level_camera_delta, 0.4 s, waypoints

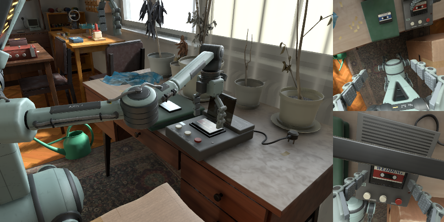R 144 414 805, 1 100 0, 54 0 -84, 110. L -196 122 901, 0 100 0, 54 0 -84, 116. Camera 492, 0 42 91, 100 1 0

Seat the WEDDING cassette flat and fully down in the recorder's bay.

R500500500500500500468 L500500500
